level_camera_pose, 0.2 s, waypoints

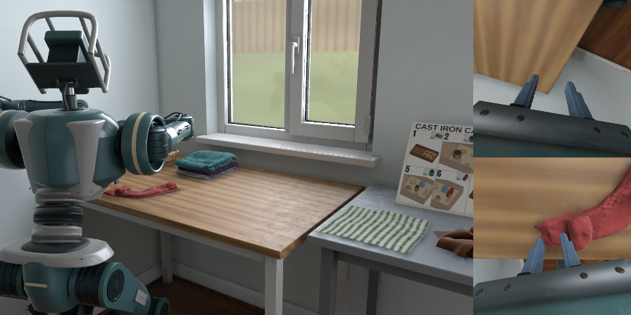R -486 478 1580, 0 100 0, 93 0 -36, 28. L -651 407 1654, -24 96 12, -44 1 -90, 47. Base. Camera 1291, 0 24 97, 100 1 0
R379620645500600500593500464028 L337602663476596512456501410047 B500500500

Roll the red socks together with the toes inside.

R378622646500600501593500464028
